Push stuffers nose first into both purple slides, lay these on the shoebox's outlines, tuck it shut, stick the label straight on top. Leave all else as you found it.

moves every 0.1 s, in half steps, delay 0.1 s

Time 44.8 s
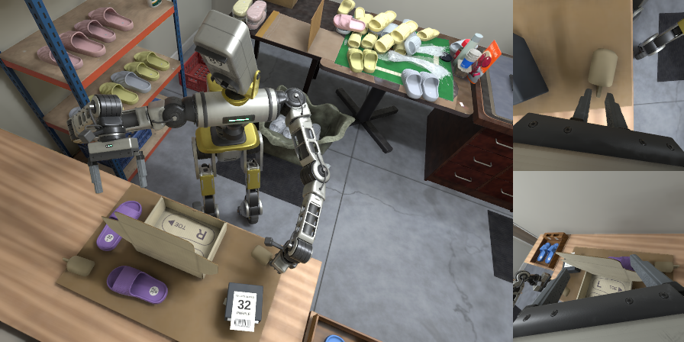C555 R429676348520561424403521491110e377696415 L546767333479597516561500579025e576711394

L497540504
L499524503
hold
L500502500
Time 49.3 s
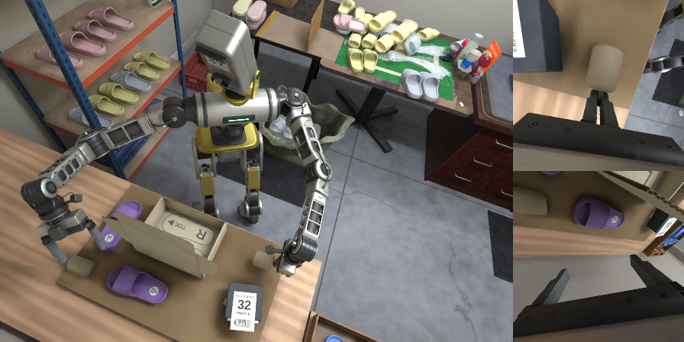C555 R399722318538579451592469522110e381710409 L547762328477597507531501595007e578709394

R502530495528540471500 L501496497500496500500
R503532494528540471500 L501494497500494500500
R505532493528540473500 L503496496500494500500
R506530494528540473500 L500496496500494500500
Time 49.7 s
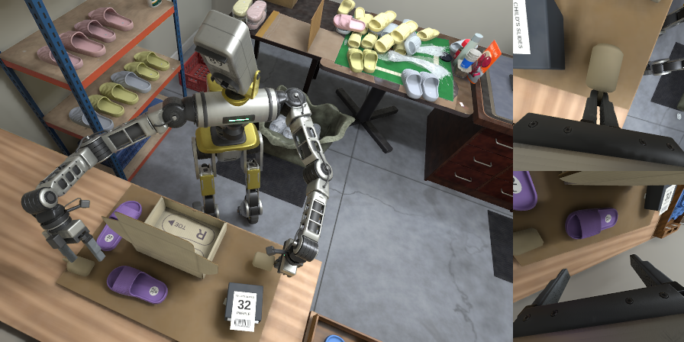C555 R400729317542579456584448486110e383713407 L548761328477597506527501596007e578708394

R507530496528540473500 L500496496500494500500
R507532496528540473500 L501494497500494500500
R509532495531540474500 L503494496500494500500
R511532494531538474500 L503496496500494500500
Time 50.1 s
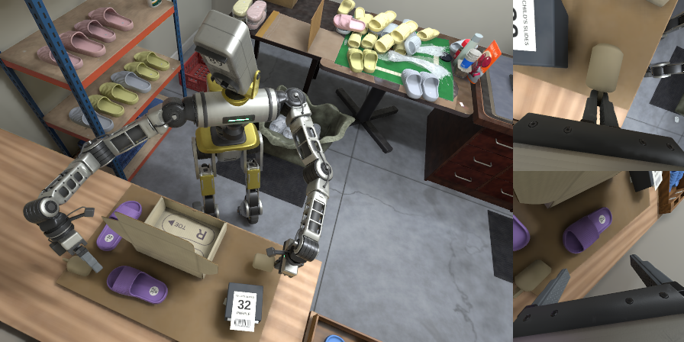C555 R401735315545580460563440451110e385715405 L548760327477597505522501597007e578708394

R511532494531538474500 L500496496500496500500
R511534496532540475500 L500496496500496500500
R512534498533540477500 L501494497500494500500
R513536499535538476500 L501496497500494500500
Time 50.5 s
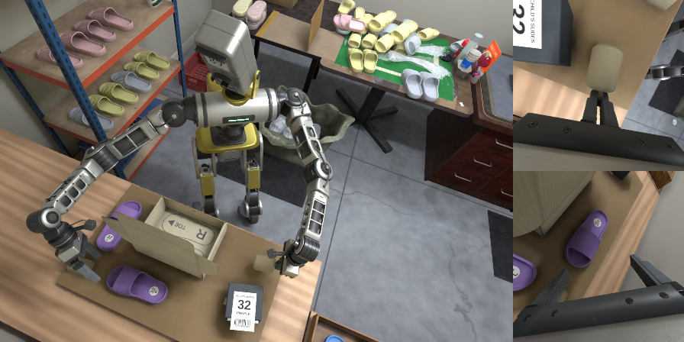C555 R404743314550580466532447422110e388718402 L548759326477597504519500598007e578707394

R513536499535538476500 L501496497500494500500
R515536499535538476500 L501496497500494500500
R515538499536538478500 L501494497500494500500
R516540500535536481500 L501496497500494500500
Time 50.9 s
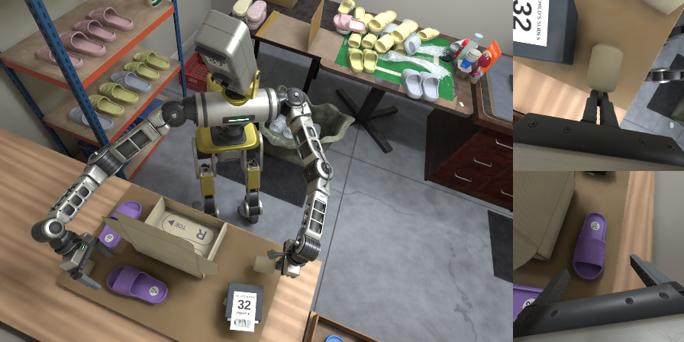C555 R407751314555579472499467406110e391721399 L548758325477597503514501599007e578707394

R517540502535534481500 L500496496
R517536502533532482500 L501496497498496501500
R514528501525524486500 L501496497498496501500
R508518502517516493500
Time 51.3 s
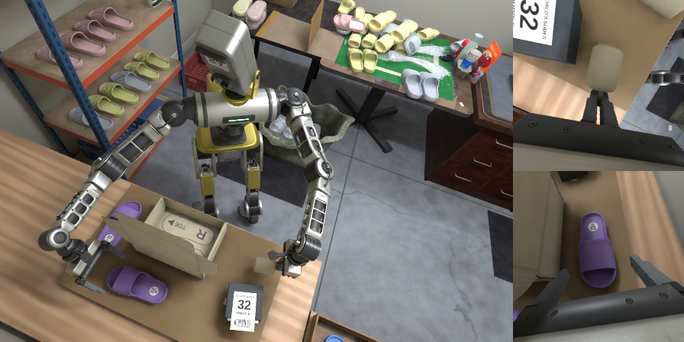C555 R410759314560577478472494404110e395724396 L548757325476597501511501599007e578706394

R504510503509508495500
hold
hold
hold
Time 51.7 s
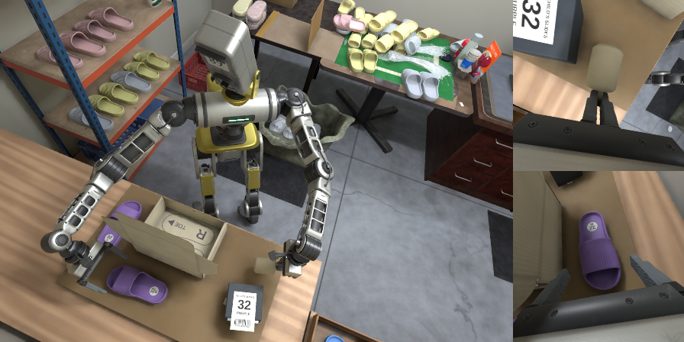C555 R411761315561576479467500405110e396725396 L548757324476597501510501599007e578706394

hold
R504510498
R510524497
R517542498501498502500
R519550497
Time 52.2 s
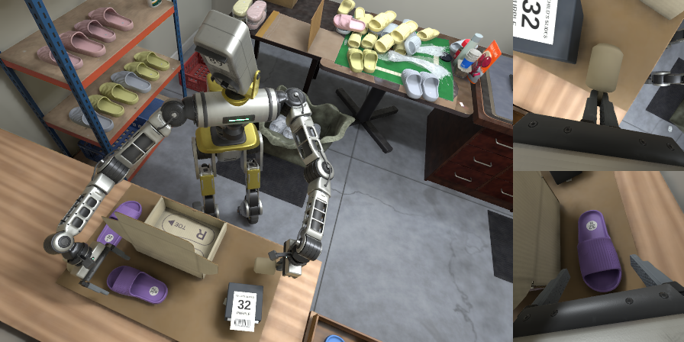C555 R413764314561577479468500405110e397726396 L548757324476597501510501599007e578706394

R519548497
R512540498
R508528498
R504518498
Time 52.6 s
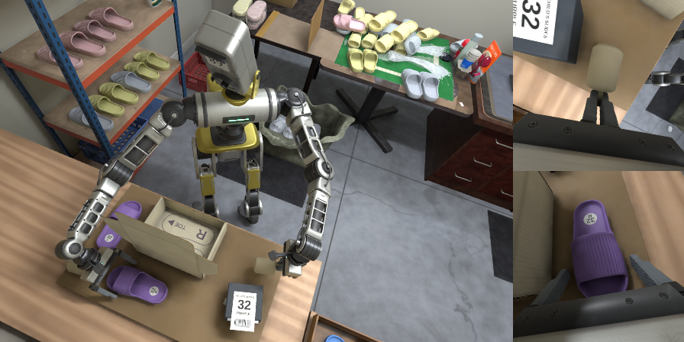C555 R416774314561577480468500405110e400729395 L548757324476597501510501599007e578706394

R504508498
hold
R500500500
R500500500500498500497
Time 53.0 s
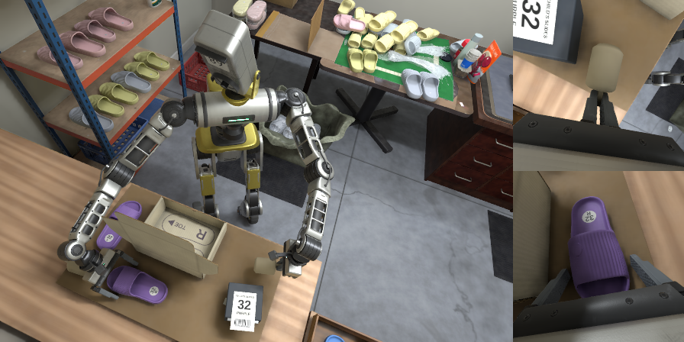C555 R417775314561577480468500405110e401730395 L548757324476597501510501599007e578706394

hold
R500500500500500500500
R498500501500502500497
hold
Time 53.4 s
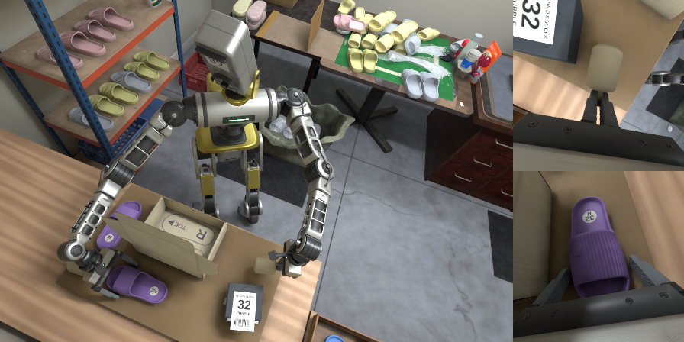C555 R417776314561577480469500405104e401730394 L548757324476597501510501599007e578706394

R500500500500500500497
hold
R500500500500500500497
hold
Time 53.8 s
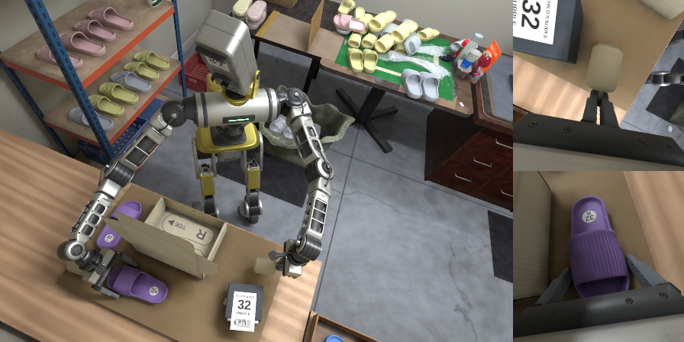C555 R416776314561577480468500405098e401730395 L548757324476597501510501599007e578706394

R500500500500500500497
hold
R500500500500500500497
hold
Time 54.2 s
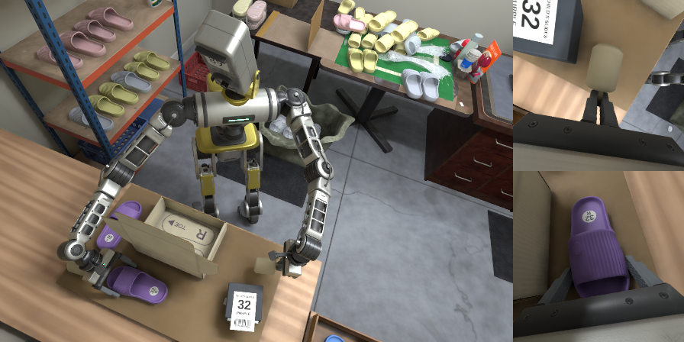C555 R416776314561577480468500405092e401730395 L548757324476597501510501599007e578706394

R500500500500500500497
hold
R500500500500500500497
hold
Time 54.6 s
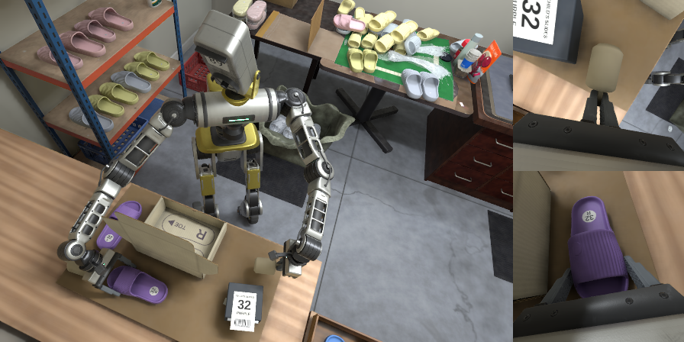C555 R416775314561577480468500405088e401730395 L548757324476597501510501599007e578706394

R500500500500500500497
hold
R500500500500500500497
hold
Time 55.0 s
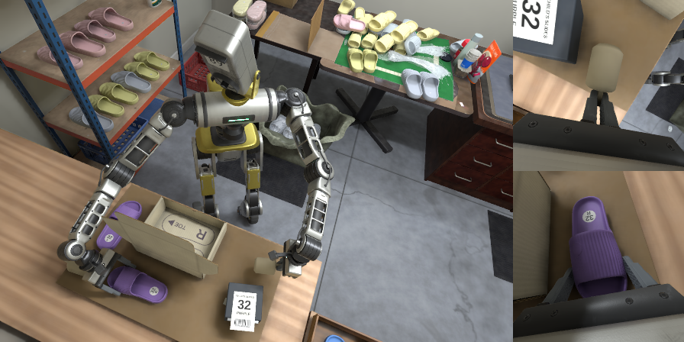C555 R416775314561577480468500405084e401730395 L548757324476597501510501599007e578706394

R500500500500500500497
hold
R500500500500500500497
hold
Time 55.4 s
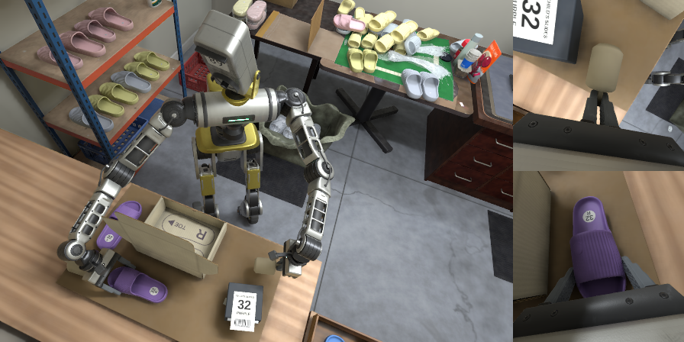C555 R416775314561577480468500405080e401730395 L548757324476597501510501599007e578706394

R500500500500500500497
hold
R500500500500500500497
hold
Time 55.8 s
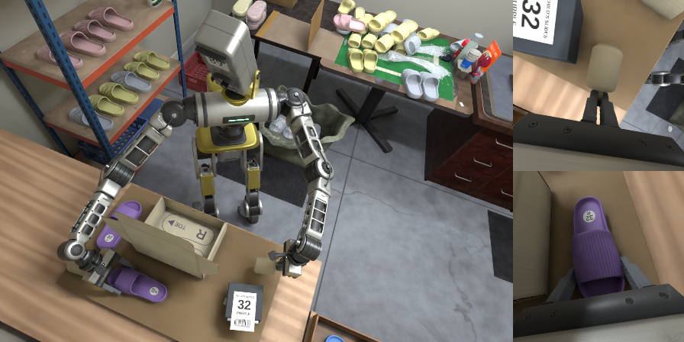C555 R416775314561577480468500405077e401730395 L548757324476597501510501599007e578706394

R500500500500500500497
hold
hold
R500500500500500500497
hold
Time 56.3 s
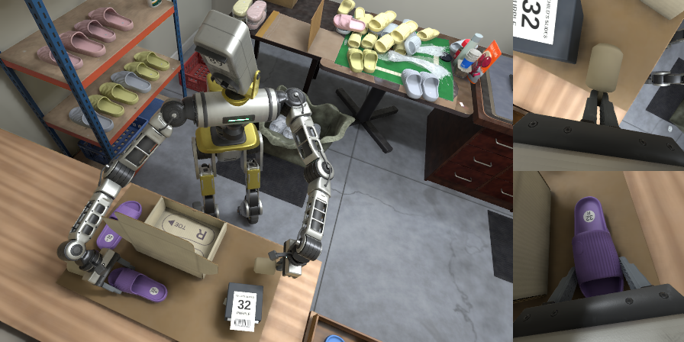C555 R416775314561577480468500405074e401730395 L548757324476597501510501599007e578706394

hold
R500500500500500500497
hold
hold
R500500500500500500497
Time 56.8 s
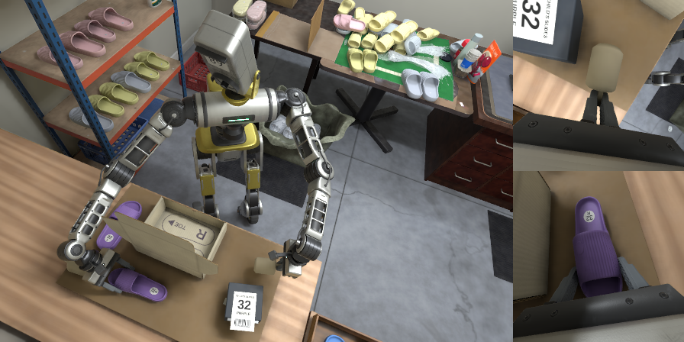C555 R416775314561577480468500405069e401730395 L548757324476597501510501599007e578706394

R500498500
R500488500
R502474499499500498500 L499498498
R503446496498500496497 L502494495
R504420495499500494496 L504488491497500499500
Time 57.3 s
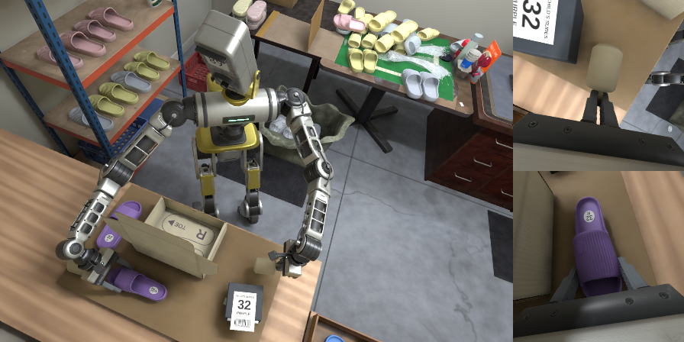C555 R417772314561576480468500405068e400729395 L548756324476597501510501599007e578706394

R508398493498500492508 L507482484495498498500
R511386491499500489508 L509478479494498497500
R516378491498500488500 L508476477494500497500
R521378493496500489500e490462482 L508476477492500498500
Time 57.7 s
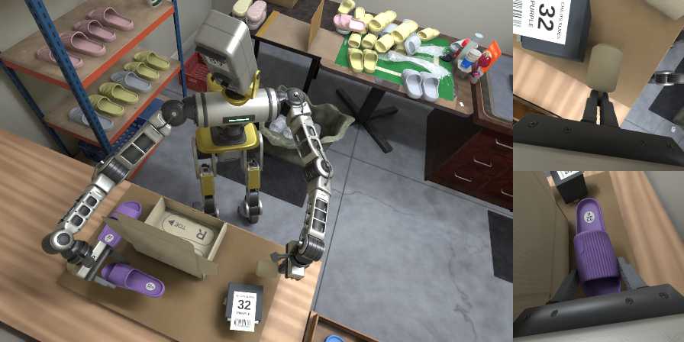C555 R419749312566572478468501405066e398724393 L550752320478597498509505599007e577703393

R528378496497498490500e496462480 L509476479492498498500
R531380499498498492500 L510476481491496500500
R538384499498496492500 L508476482491496500500
R544384501498496492500 L508476482491496500500
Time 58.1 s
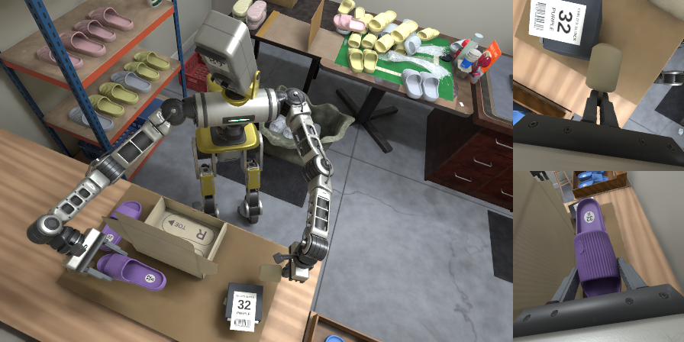C555 R425722311570567478469501405066e397716389 L552747316479597491508511599007e575700392

R550386504497494495500e511452474 L508476482492494502500
R556392510496494497500e503446480 L508476482491494505500
R562398514496494497500e507450480 L506476483491494505500
R571404518497492499500e512450480 L507476484491492505500
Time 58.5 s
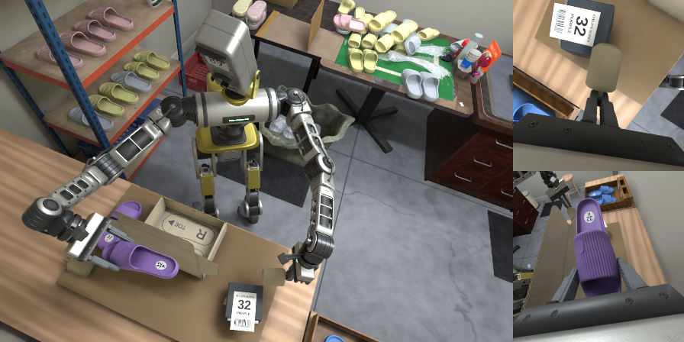C555 R436698313573565479473500404066e400706383 L554742312477596484503517598007e576697392

R581414522498490501500e518454479 L507476484490490508500
R588424527497490504500e522458479 L506474483490490508500
R596442534497488506500e527468478 L505474484493490508500
R601460538497486506500e527470478 L503476485494488510500
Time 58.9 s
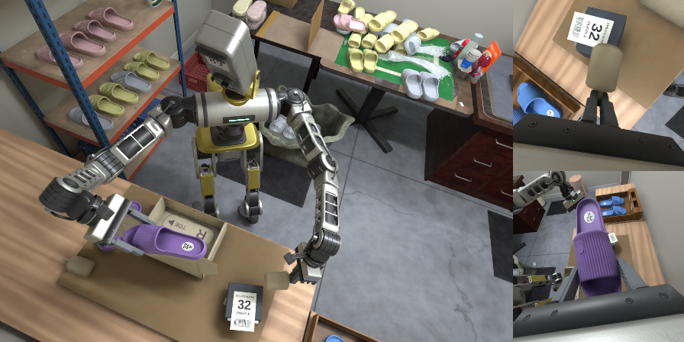C555 R454680318573566484480497402066e404696378 L555736308474593476495524597007e579696392

R603486542499486507500e524486485 L501480486495488512500
R605510545500486509500e525496484 L499482487499490510500
R599538544501488511500e530518484 L499486489500490509500
R590560539500490509500e528528485 L496492493504490507500
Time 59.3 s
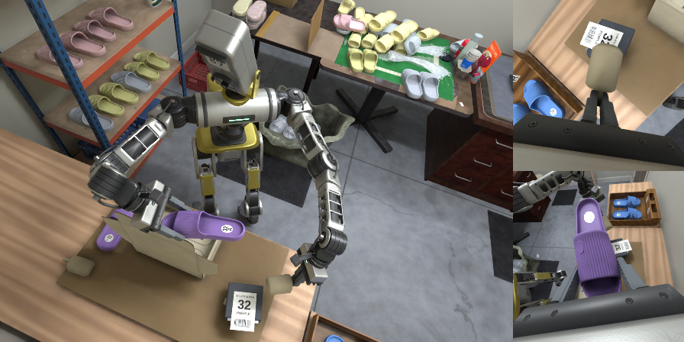C555 R477679328569571490491496401066e409692374 L555732306469591472485525596007e578694392

R580578534502492508500e518536492 L496496497506492506500
R570590528501494506500 L492500502506494503500
R560602522503496505500 L492506507508496502500
R554608518502498504500 L491512512509498500500
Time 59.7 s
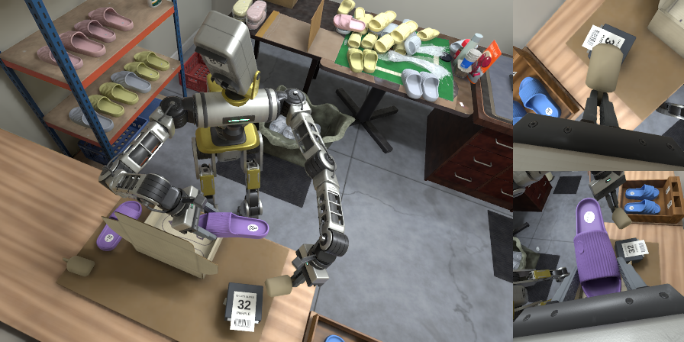C555 R494697335565576495496496400066e414700372 L554731305467591473479520596007e575693391

R548610512502498504500 L490516515511498499500
R543612508502500504500e513560511 L489518517512498498500
R539614504501502502500e513562516 L488520520511500496500
R535616501502504499500e510556518 L487522523511500496500
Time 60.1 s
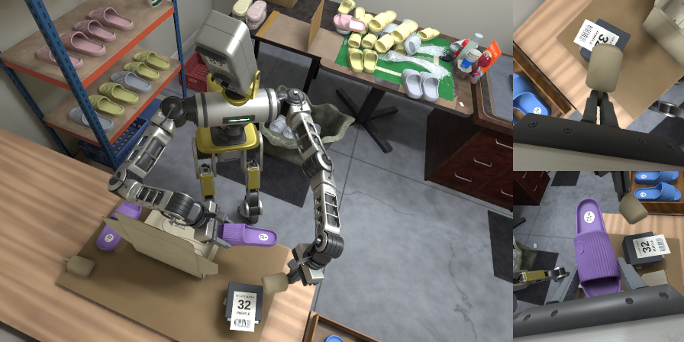C555 R504722337563578496497498400066e416712374 L552735309468593481478513597007e573693391

R533616498502504499500 L487524526511500496500
R528618494500506500500 L485526527511502496500
R527616492502506499500 L486528528512502493500
R525614491502506499500 L485528531512502493500
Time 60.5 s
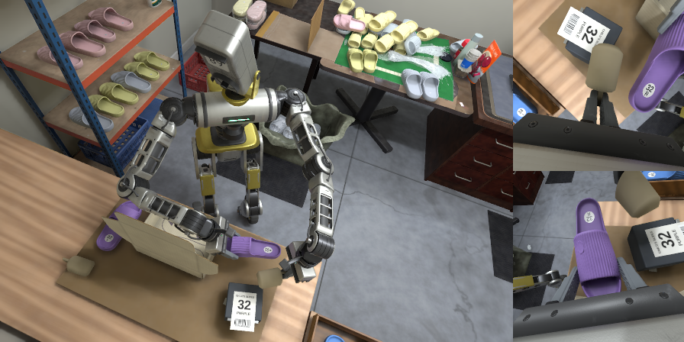C555 R511747336563577495493499400066e419724378 L549740314471595489479505598007e574697391

R520606491501506497500 L488524527511502494500
R514594492 L491520521508502498500
R509572495 L493510513506502499500
R505550497500502500500 L497506506
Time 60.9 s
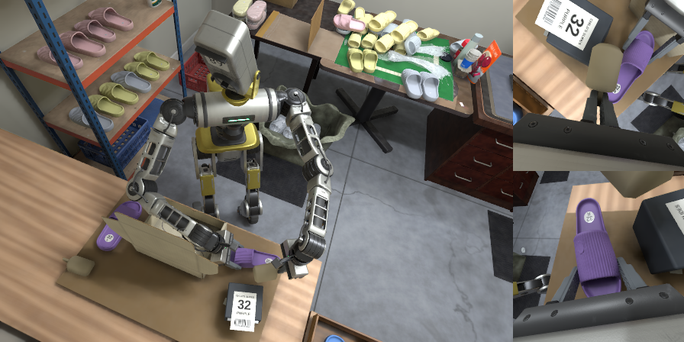C555 R515769335564577494490500400066e423734382 L546745319475597496480499598007e575700392

R500532500
R496524502
R496518502
hold
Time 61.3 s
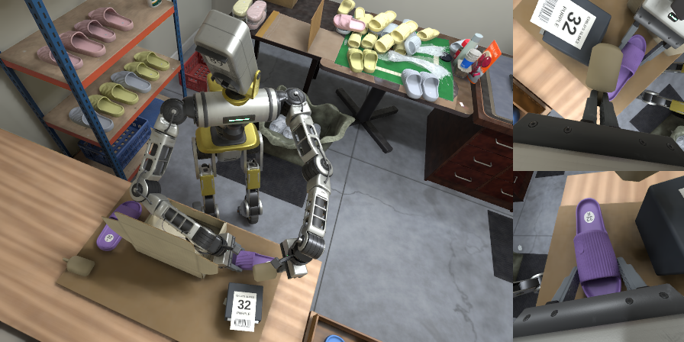C555 R516773334561579494490500401066e426735382 L546746320475597497481498598007e575700392

hold
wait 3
L497500499
hold
hold
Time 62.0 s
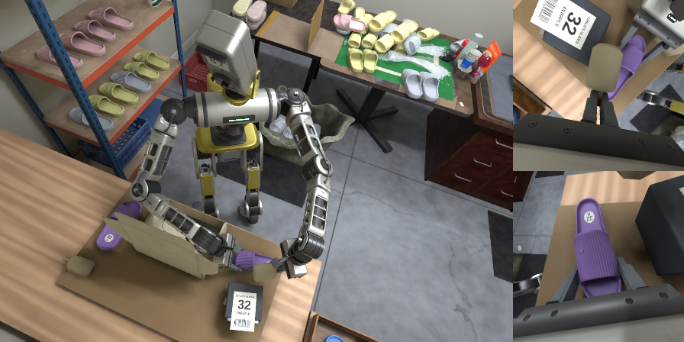C555 R516774334561579494490500401066e426735382 L546746320475597497481498598007e575700392

hold
R499500498500500500500 L499500498
hold
hold
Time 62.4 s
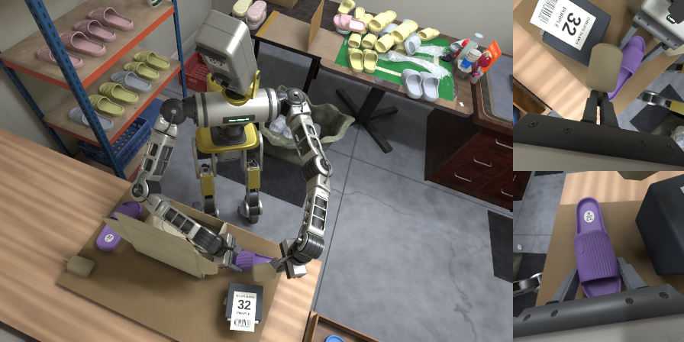C555 R516774334560579494490500401066e426735382 L546746320475597497481498598007e575700392

R498500501
hold
R500500500500500500500
hold
hold
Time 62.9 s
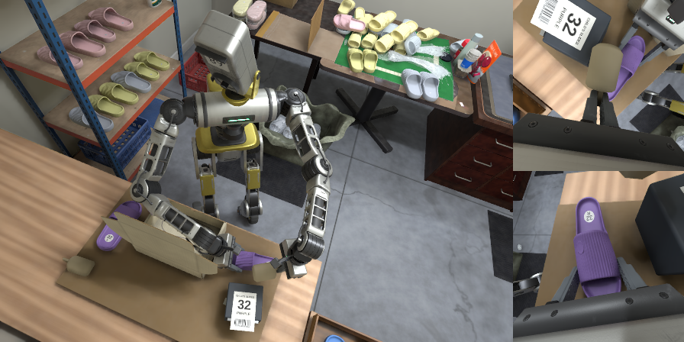C555 R516774334560579494490500401066e426735382 L546745320475597497481498598007e575700392

hold
R500500500500500500540
R500500500500500500540
R500500500499500498540
R500500500499500498514
